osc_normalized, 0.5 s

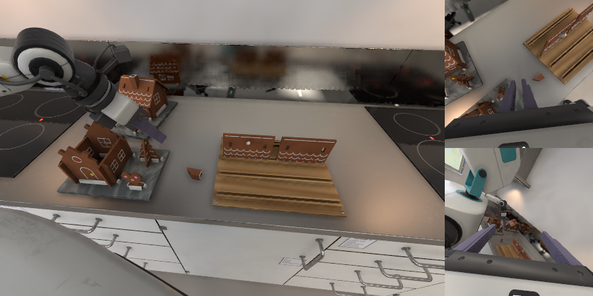R 233 -238 414, 36 93 -7, 88 -32 35, 128. L 407 352 133, 46 -12 -88, -22 -98 2, 17. Base. Head 25 44. Camera 144 35 453, 64 31 -70, 43 -90 0

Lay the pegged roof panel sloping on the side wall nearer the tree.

[0.000, 0.000, 0.000, 0.000, 0.000, 0.000, -1.00, 0.300, -0.457, 0.040, -0.013, -0.032, -0.555, 0.74, 0.000, 0.000, 0.000, 0.000, 0.000]
